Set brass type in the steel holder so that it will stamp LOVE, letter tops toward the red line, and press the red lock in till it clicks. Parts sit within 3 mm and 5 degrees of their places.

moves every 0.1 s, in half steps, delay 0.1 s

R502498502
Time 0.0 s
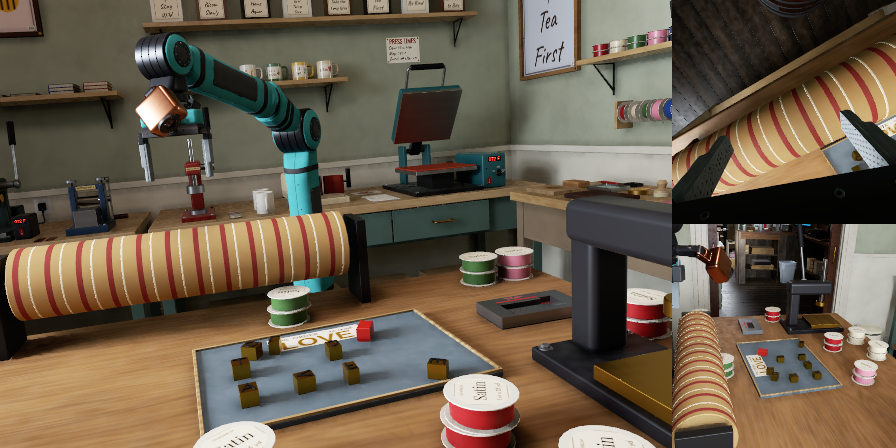C510 R420515515500600500600500496110

B505500500
B519500500
B535500500
B547500500
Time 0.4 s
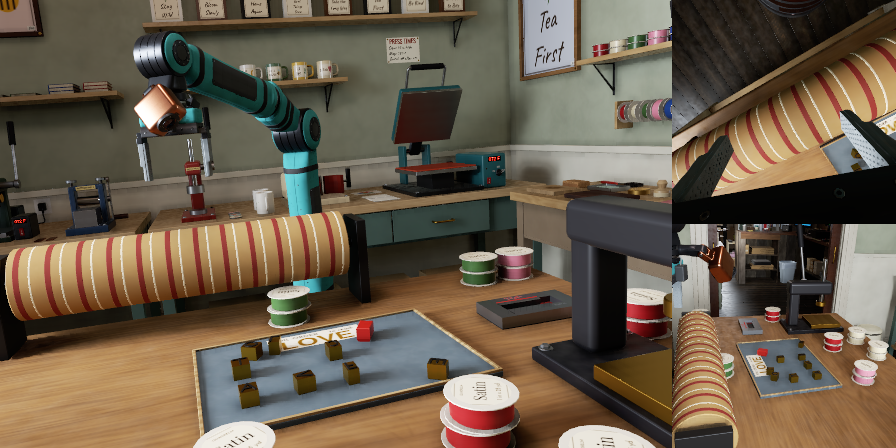C510 R420515511500600500600500496110

B548500501
B541500501
B524500500
hold
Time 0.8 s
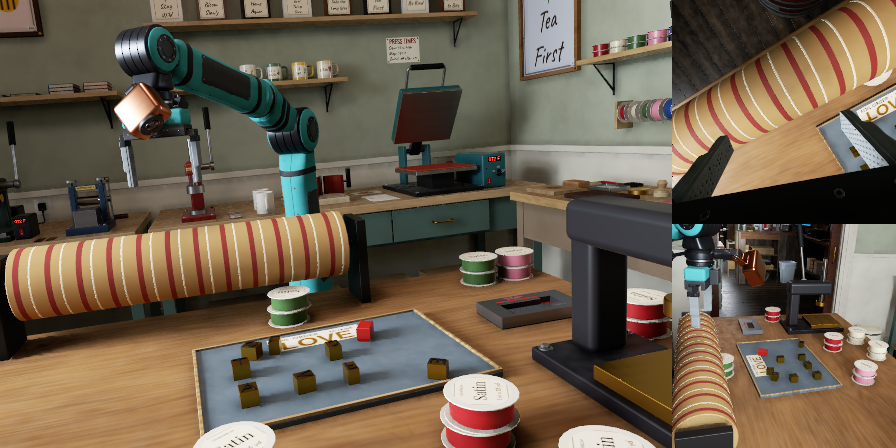C510 R419516492500600501600500496110

hold
hold
hold
hold
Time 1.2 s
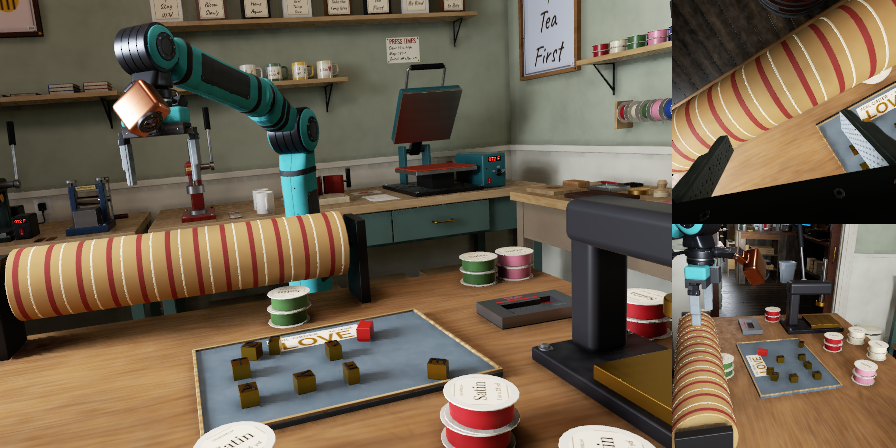C510 R419515493500600500600500496110

hold
hold
R521496490500490500500
R544494474500478500500
R576490450500468500500
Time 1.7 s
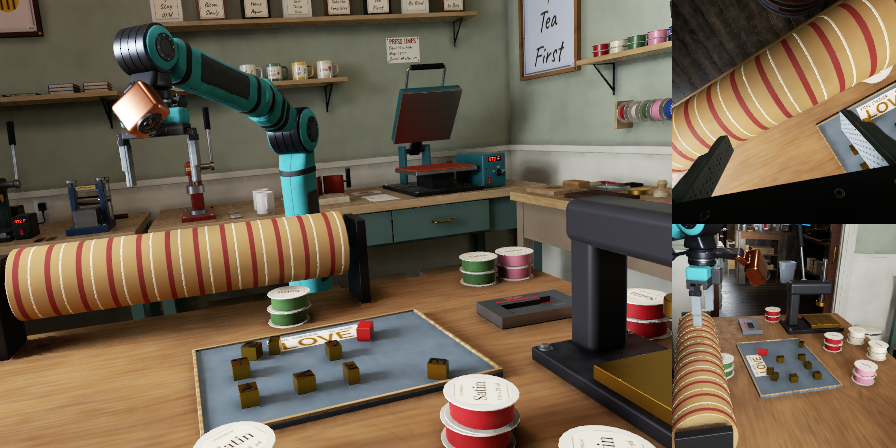C510 R419515492500600500600500497110

R600490436500466500500
R614490427500464500500
R619492423500466500500
R621494424498464500500
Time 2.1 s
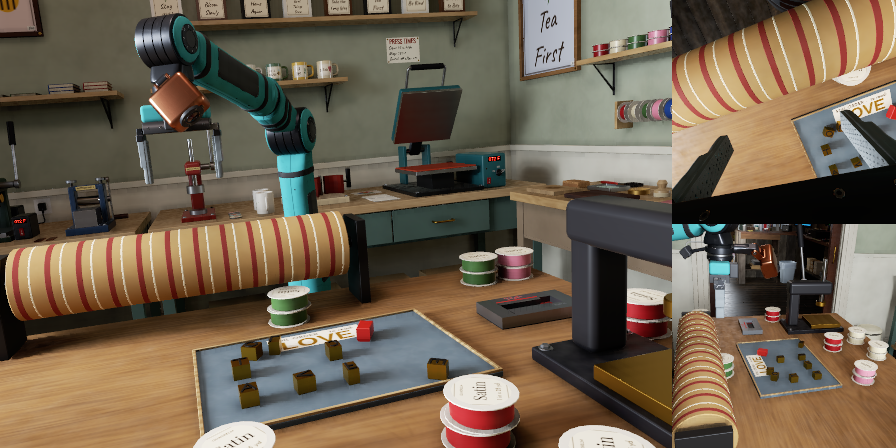C510 R434514483500600501599500516110

R619496421498466498500
R619498421498466498500
R619498421500466498500
R619500423500464498500
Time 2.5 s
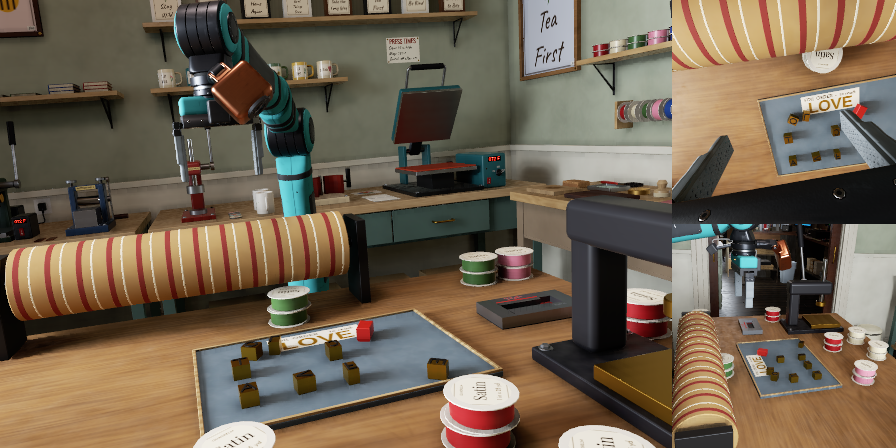C510 R453513469499600500594501535110

R614500425500464498500
R604498434498464498500
R589498443498466500500
R570498456498468500500
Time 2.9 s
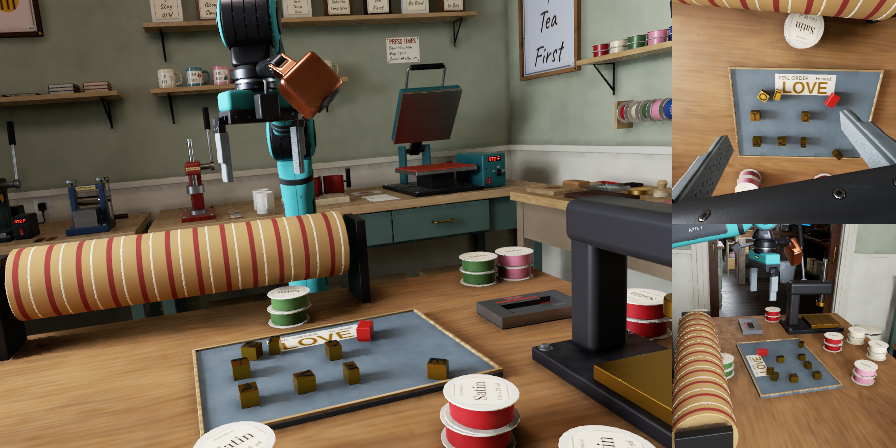C510 R472514456500600500584500554110

R551498468500474500500
R530498480500482498500
hold
hold
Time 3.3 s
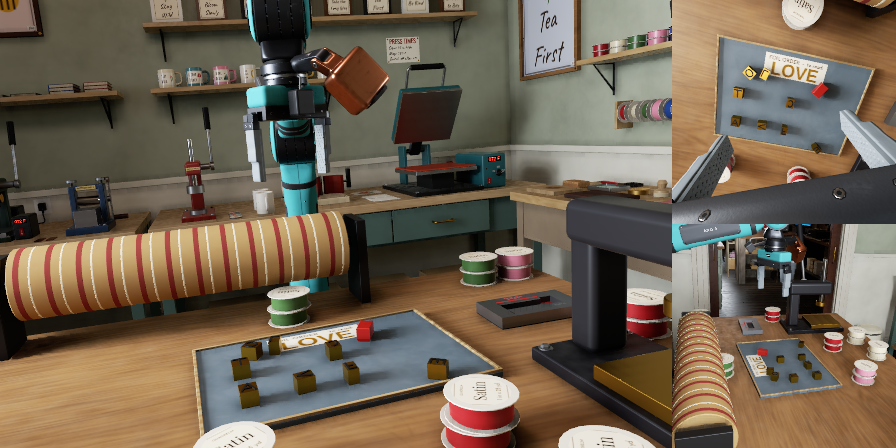C510 R483514450499600500574501567110

R500498502
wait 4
R498496504
hold
hold
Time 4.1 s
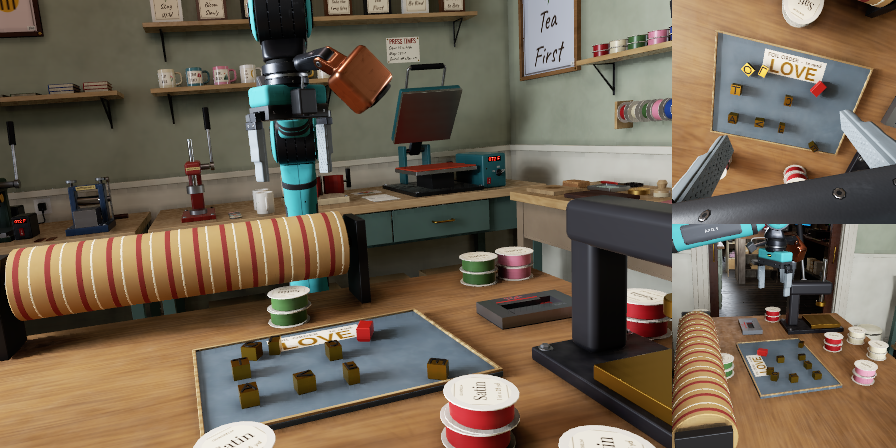C510 R483514449500600500573500568110

R515514493500516500460
R532536481500530500460
R555566464500544500460
R570586454500546500462
